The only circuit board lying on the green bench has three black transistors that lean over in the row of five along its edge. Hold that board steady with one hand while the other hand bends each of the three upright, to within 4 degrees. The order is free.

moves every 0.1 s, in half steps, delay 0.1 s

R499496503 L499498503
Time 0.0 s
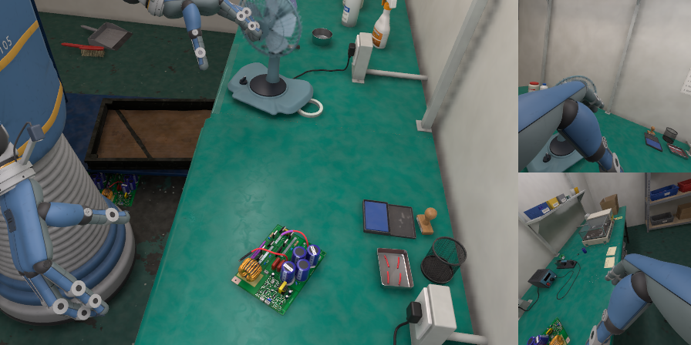C548 R432695362573568510489527404153t526483696i537667699m507668700r478668694e368539396 L485676527556562445419527448154t526517696i537333699m507332700r478331694e405548578

Rt511506502i500505498m500501500
Rt559542501i503524489m500514498r499506498
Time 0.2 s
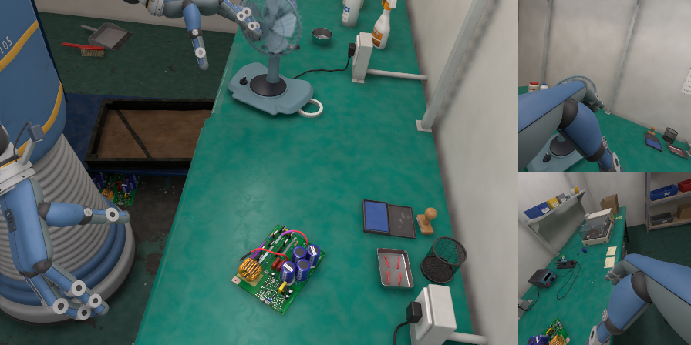C548 R432695362573568510489527404153t527483696i537667698m507668700r478668694e368539396 L486677527556562445419527448154t526517696i537333699m507332700r478331694e405548578

Rt592589480i506545473m500536493r498519493
Rt581628447i509554461m501555481r494546477
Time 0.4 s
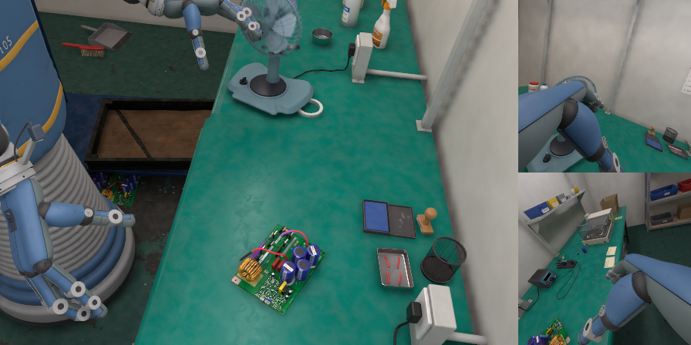C548 R432695362573568510489527404147t564504700i538680693m507676699r477672693e368539396 L486677527556562445419527448154t526517696i537333699m507332700r478331694e405548578

Rt517637426i507536470m501557468r494546474
Rt473599441i504519481m501531479r494538473
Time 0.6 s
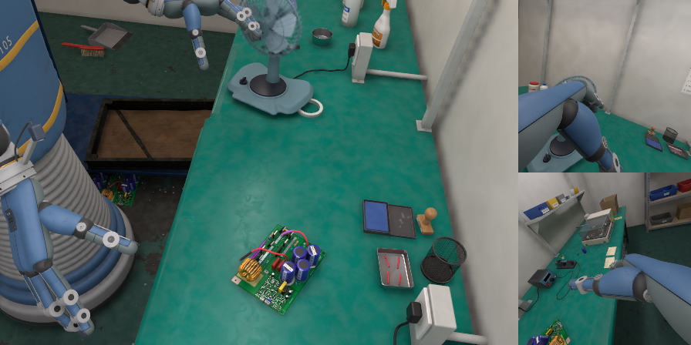C548 R432695362573568510488527404098t629590664i544713671m507716687r474703680e368539396 L486677527556562445419527448154t526517696i537333699m507332700r478331694e405548578

Rt469546473i501508491m500516485r497514487
Rt483511496i499503496m500505495
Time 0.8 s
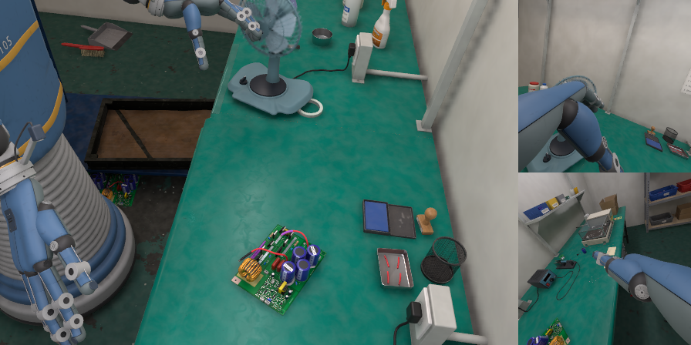C548 R432695362573568510488527404045t606657622i546720665m508737670r470725662e368539396 L486677527556562445419527448154t526517696i537333699m507332700r478331694e405548578

Rt496487511i489469524m499466522r501482514
Rt488466519i485414540m499389529r504419531
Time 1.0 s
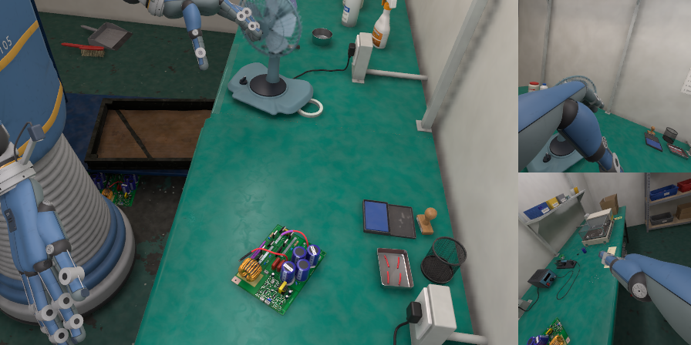C548 R432695362573568510489527404043t598660622i545719666m508740667r470725661e368539396 L485677527556562445419527448154t526517696i537333699m507332700r478331694e405548578

Rt473444517i488375530m502342478r509357496
Rt454431500i496401510m504375432r510365434
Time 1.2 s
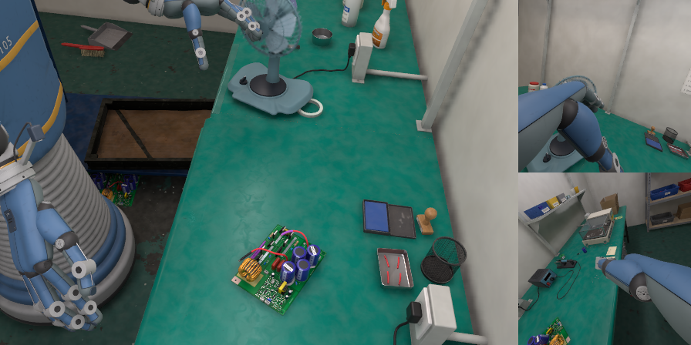C548 R432695362573568511489527404000t589639639i532660700m506662700r472672689e368539395 L486677527556562445419527448154t526517696i537333699m507332700r478331694e405548578

Rt457444489i500449496r507425418
Rt471468491
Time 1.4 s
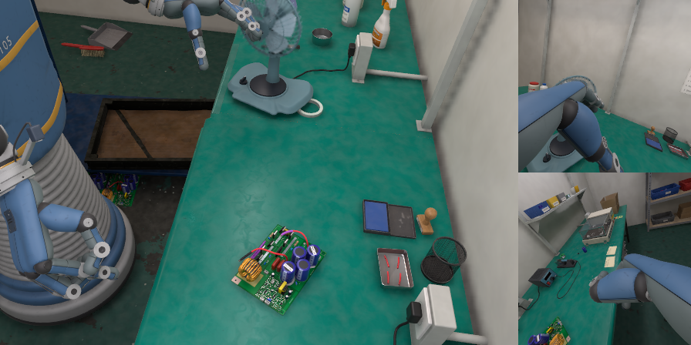C548 R432695362573568511489527404000t560596638i530592702m510574641r480569637e367539395 L486677527556562445419527448154t526517696i537333699m507332700r478331694e405548578

Rt486488493i501495499m500497489r501499486
Rt495498495i501495499m500500492r500500496
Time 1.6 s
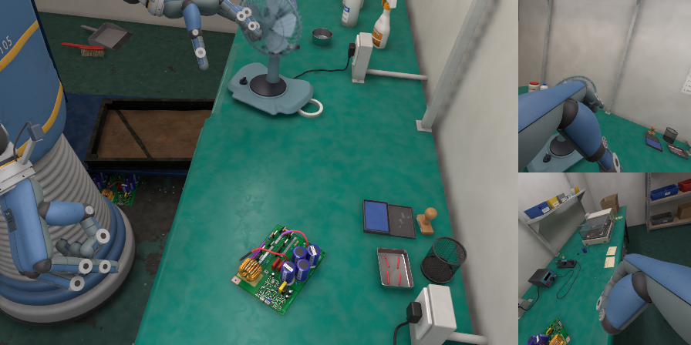C548 R432695362573568511489527404000t542573635i530587701m511570627r481564610e368539396 L486677527556562445419527448154t526517696i537333699m507332700r478331694e405548578

Rt498497498i501495499 Lt511494502i500495498m500498500
Rt498498498i501496499 Lt559458501i503476489m500486498r499494498
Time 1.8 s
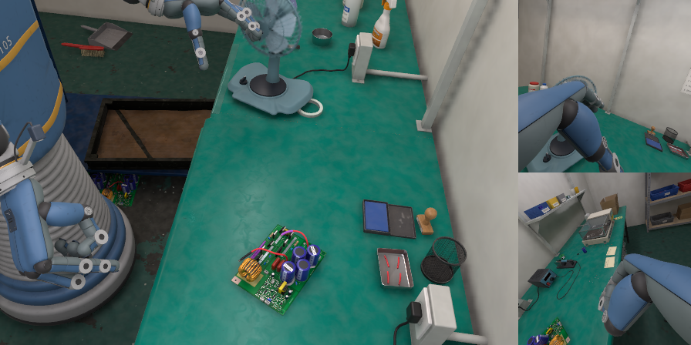C548 R432695362573568510489527404000t540572632i531584701m511570621r481564608e368539396 L486677527556562445419527448154t527517696i537333698m507332700r478331694e405548578

Rt498499497i501495499 L497496503t592411480i506455473m500464493r498481493
Rt498500497i501495499 Lt581372447i509446461m501446481r494454477
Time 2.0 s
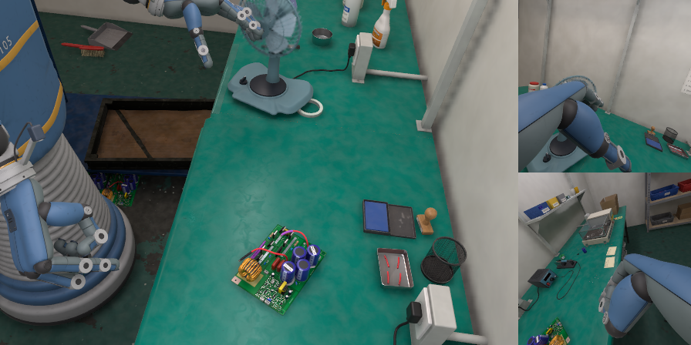C548 R432695362573568510489527404000t539571631i531581700m511570620r481564607e368539396 L486677527556562445419527448148t565496700i538320693m507323699r477328693e405548578

Ri500497499 Lt517363426i507464470m501443468r494454474
Lt473401441i504481481m501468478r494463473
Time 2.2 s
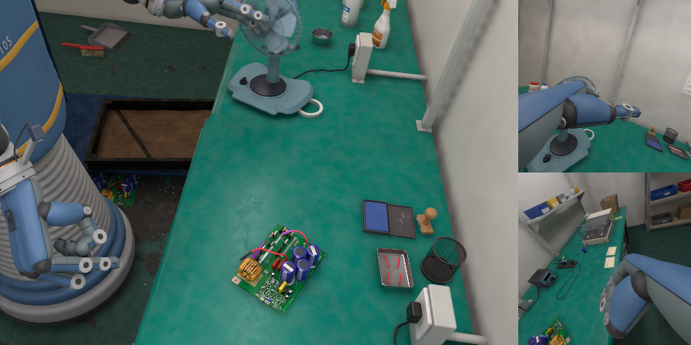C548 R432695362573568510489527404000t538571629i532578699m511570620r481564607e368539396 L486676527557562446419527447099t629410664i544287671m507285687r474298680e405548578

Lt469454473i501492491m500484485r497492494
Lt483489496i499497496m500495496r498496496
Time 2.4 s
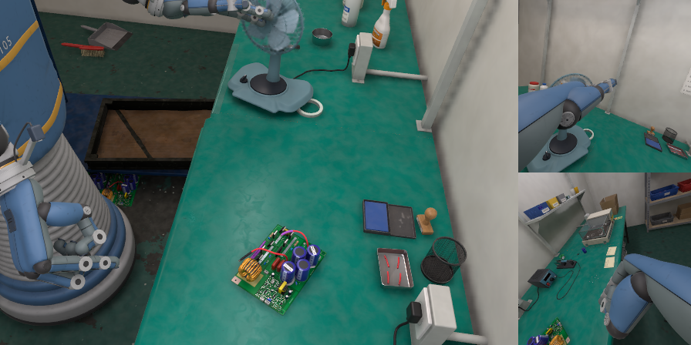C548 R432695362573568510489527404000t537570629i532577699m511570620r481564607e368539396 L485676527556562445419527448046t606343622i546280665m508263670r472279666e405548578

Lt496513511i489531524m498529519r499517512
L500498504t488534519i485586540m498614526r503575524
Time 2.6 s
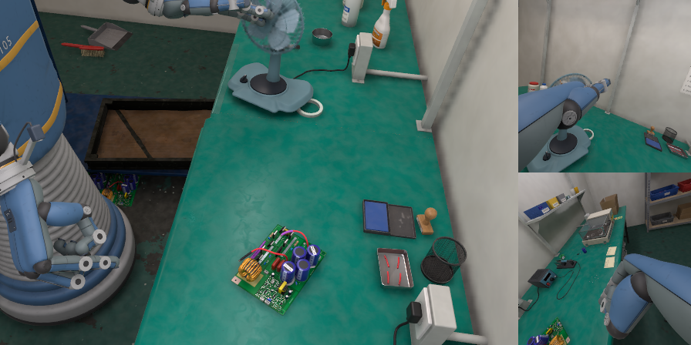C548 R432695362573568510489527404000t537570629i532577699m511570620r481564607e368539396 L485676527556562445419527448043t598340622i545281666m508261669r472282668e405548578

Lt473556517i488625530m502659475r507637490
Lt454568499i496599510m505627429r509629433
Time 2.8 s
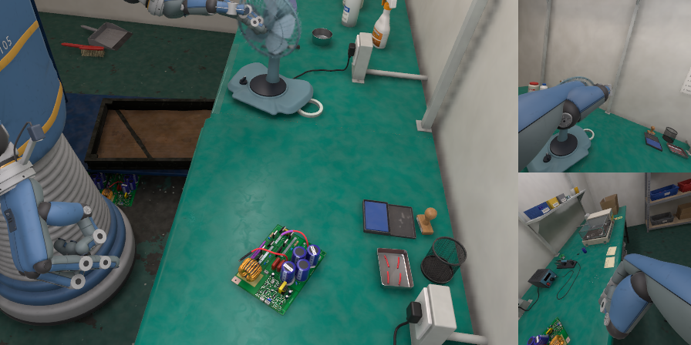C548 R432695362573568510489527404000t537570629i532577699m511570620r481564607e368539396 L485677527556563445419527448000t589361639i532340700m506339699r473331690e405547578

Lt457555490i500551496m505554429r507573418
Lt471535490
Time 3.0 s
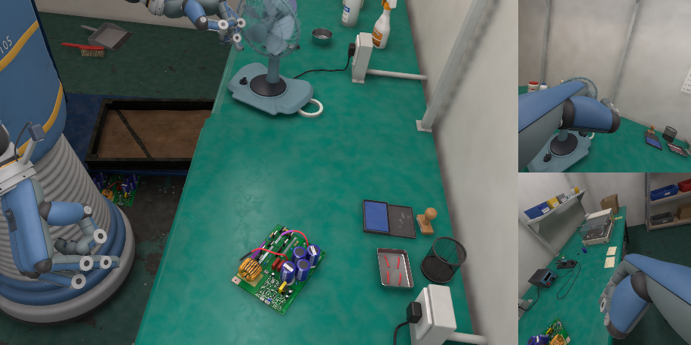C548 R432695362573568510489527404000t537570629i532577699m511570620r481564607e368539396 L485677527555563445419527448000t560403638i530408702m510427638r480430638e405547578

Lt483515493i501504499m500501491
Lt493504495r500500495
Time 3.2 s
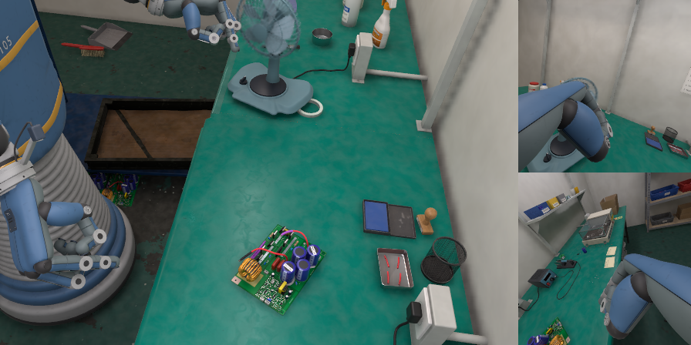C548 R432695362573568510489527404000t537570629i532577699m511570620r481564607e368539396 L485676527556562446419527448000t542426633i530414701m511430622r482435610e405547578

R503498503497498499500 L500502489502502499500t498503497
R514502508493494498500 L505506468504506499500t498502498i500503499
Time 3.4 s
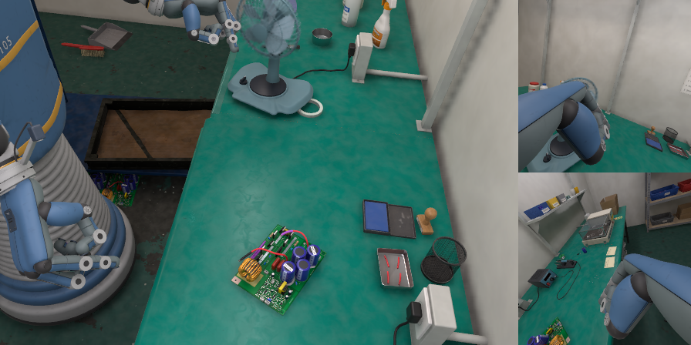C548 R432695362573568510489527404000t537570629i532577699m511570620r481564607e368539396 L485677527556562446419527448000t538428630i531417700m511430620r482435607e405547578

R525506509490490497500 L510512444507510497500i501506498
R533508513488486496500 L514516432511512496500
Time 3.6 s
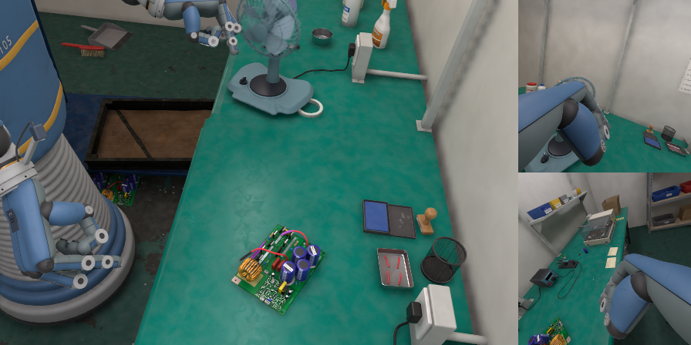C548 R433695362573567510491524403000t537570629i532577699m511570620r481564607e369540396 L486677524555563445418528450000t538429629i531419700m511430620r481435606e406548576

R538510515485484495500 L517518423514512497500
R541512516483482496500 L516518414514514497500
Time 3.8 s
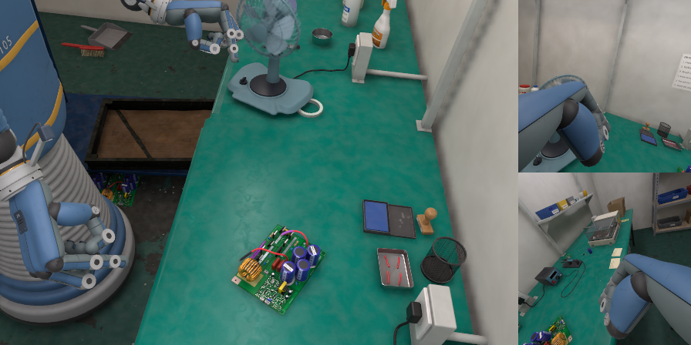C548 R437696363573567511496521402000t537570629i532577699m511570620r481564607e372542397 L488679517554564445417531454000t537430629i532422699m511430620r481435606e407550571

R543512517483482494500 L516520408516516496500
R546514519483480494500 L518524403516518496500
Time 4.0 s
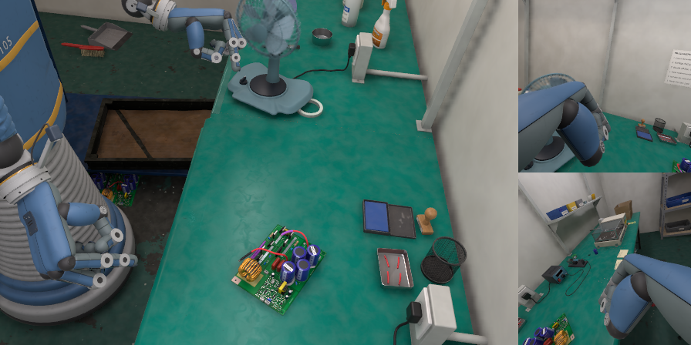C548 R441698364573567511501516401000t537570629i532577699m511570620r481564607e376546398 L489682509552566446415534459000t537430629i532423698m511430620r481435606e408551565

R548516520481480495500 L519526396517518493500
R552518518480478493500 L522528391517518495500e506538410
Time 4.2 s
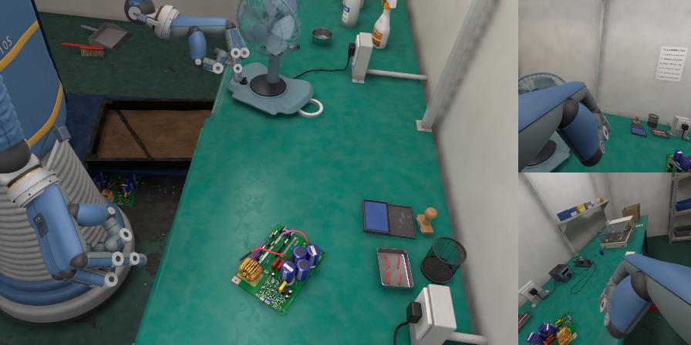C548 R445699366574566512508510401000t537570629i532577699m511570620r481564607e381549399 L491684500550568447413537466000t537430629i532423698m511430620r481435606e409553558

R555520519480478493500 L522530386517520495500e502540407
R555522519480478493500 L523532384519520495500e513548435
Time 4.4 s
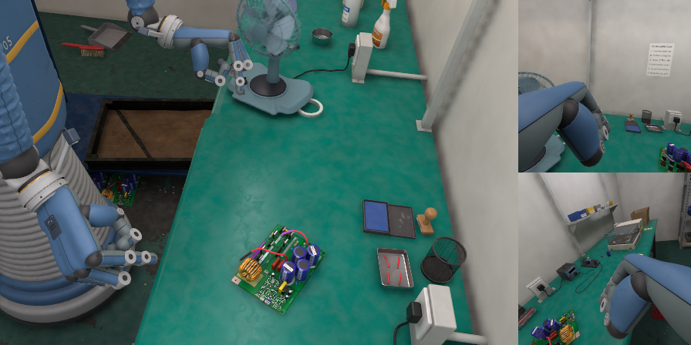C548 R450701367574566513515503401000t537570629i532577699m511570620r481564607e385554401 L493687490548571448412540473000t537430629i532423698m511430620r481435606e409556550

R556522521478476494500e558568527 L523534382519522495500e522556451
R556524521477476492500e558572529 L524534379519522493500e533564470
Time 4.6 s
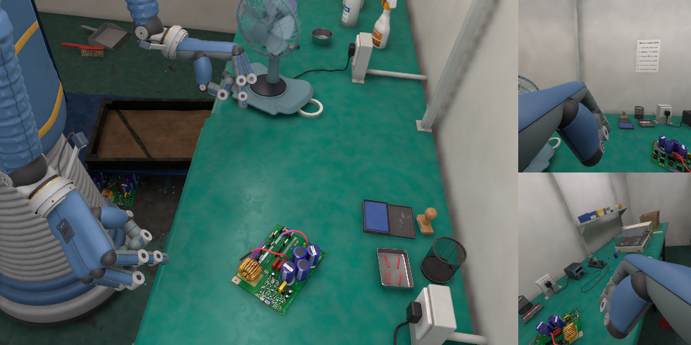C548 R455704369574566514522497402000t537570629i532577699m511570620r481564607e390559402 L495691480545573449411542481000t537430629i532423698m511430620r481435606e409559543

R556526523477476492500e555574526 L524536379519522493500e535570474
R556528521477476492500 L523538377519522493500e540576480
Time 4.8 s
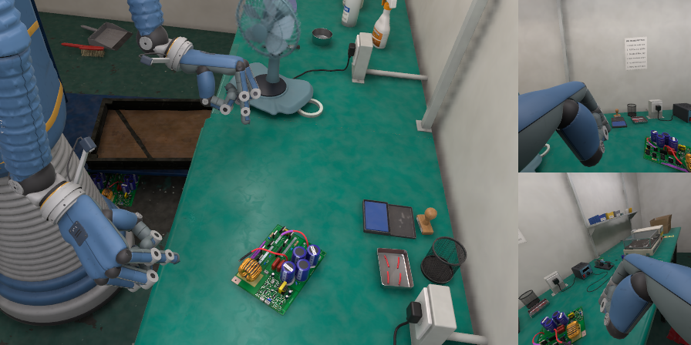C548 R461706371574565516529489405000t537570629i532577699m511570620r481564607e395564405 L498695469543576451411544490000t537430629i532423698m511430620r481435606e411564540

R555530519476476492500 L523540377519522493500e541584484
R555530519476476492500 L523540377519522493500e548594496
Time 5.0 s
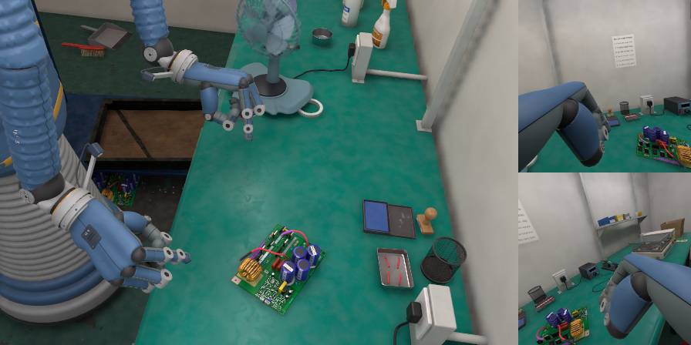C548 R466709372574565517536482408000t537570629i532577699m511570620r481564607e399570407 L500699457541578453411546499000t537430629i532423698m511430620r481435606e414569538

R553532520478476494500 L523542382519522493500e544600491
R553532520478478494500 L524544385517522493500e539604485
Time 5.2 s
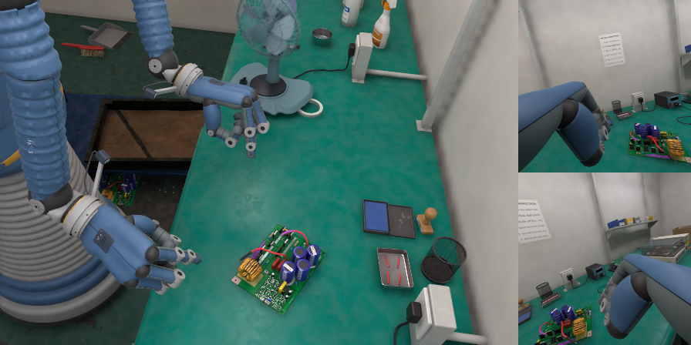C548 R471712374574565518543475413000t537570629i532577699m511570620r481564607e403577409 L502703446539581456412547508000t537430629i532423698m511430620r481435606e417576536

R550532517478478494500 L522544386517522493500e533608481
R547534516478478494500 L521544389517520493500e532618483
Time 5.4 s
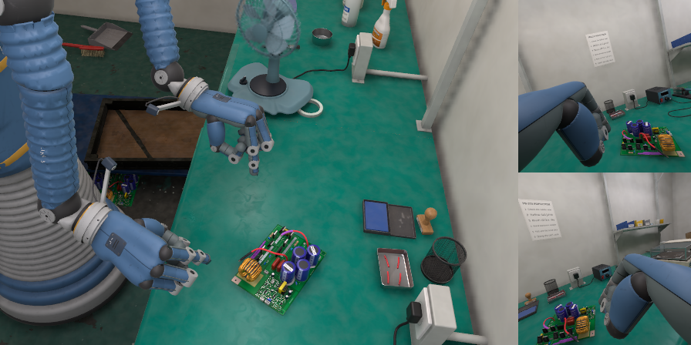C548 R476716376574565519549469418000t537570629i532577699m511570620r481564607e406583411 L504708436537583458414547517000t537430629i532423698m511430620r481435606e420584534

R543534516480478493500 L519544396514520492500e525620475
R541534516480480493500 L519544400512520493500e520626475
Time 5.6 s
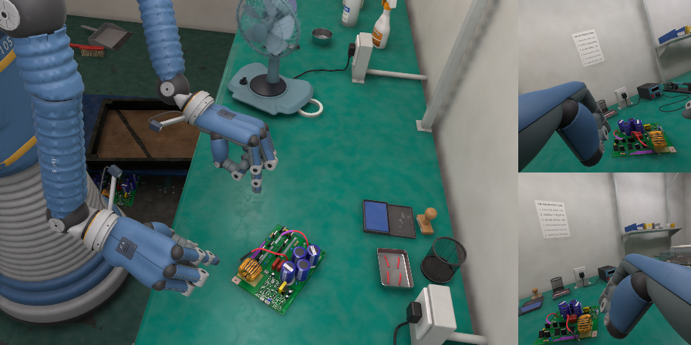C548 R480719377573565520554462425000t537570629i532577699m511570620r481564607e409589412 L506713426535585462415547526000t537430629i532423698m511430620r481435606e422592532

R537532513480482493500 L518544409512518491500e515630477
R536534514481482495500 L518546414512516491500e505632474
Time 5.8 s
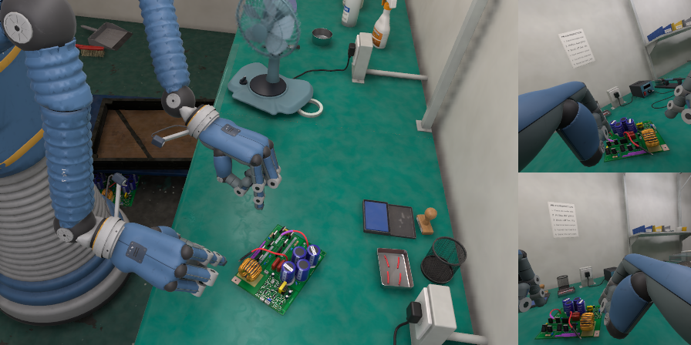C548 R484722378573564521558457431000t537570629i532577699m511570620r481564607e411595413 L508717416534587464418546533000t537430629i532423698m511430620r481435606e423600529

R533532513483484494500 L515544423510516492500e500632466
R530528510485486495500e510548505 L515540428508516493500e491628465
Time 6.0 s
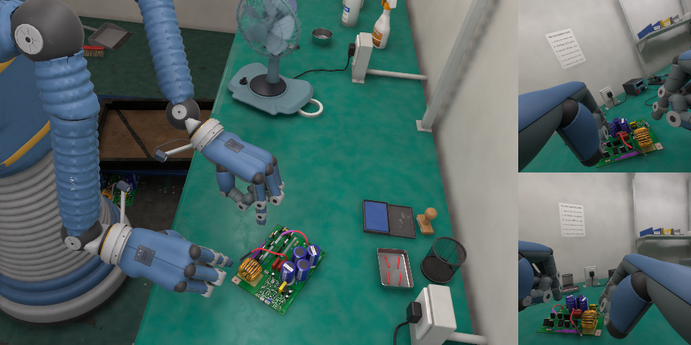C548 R488726380573565522561452437000t537570629i532577699m511570620r481564607e412601414 L509722409533588467420545540000t537430629i532423698m511430620r481435606e423610527

R524526508485486495500e509560501 L512538437508514493500e484626463
R520522507488488496500 L511536446506512493500e474616456
